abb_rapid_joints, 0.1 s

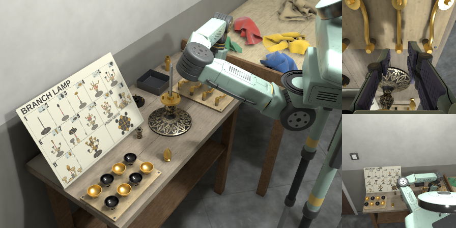R joints -11 112 89 113 72 97 10, 544 -272 83, 10 24 -97, -93 37 -1, 28. Torso joints 609. Base. Camera 404 1016 981, 17 -75 -64, -97 -24 2
MoveAbsJ [-10.7,112.3,88.6,113.5,71.8,97.3,9.8], vmax, fine, tool0;
g_MoveTo 28.3;
Set_torso [609.4];
Set_base [0.0,0.0,0.0];

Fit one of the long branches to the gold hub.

MoveAbsJ [-11.2,111.1,89.9,114.1,73.0,96.2,10.0], vmax, fine, tool0;
Set_base [0.0,0.1,0.0];
